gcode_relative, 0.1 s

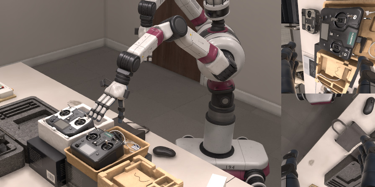R 455 69 403, 0 0 -100, 0 100 0, 126, tips 0 -75 145, 23 74 147, 0 74 147, -23 74 147. L 598 666 359, 31 33 -89, -61 -65 -46, 126, tips 0 76 145, 23 -74 147, 0 -74 147, -23 -74 147. Camera 478 2268 1248, 0 -90 -44, -100 -1 3

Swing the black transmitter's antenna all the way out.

T2 G91 G1 X0.8 Y0.7 Z0.1
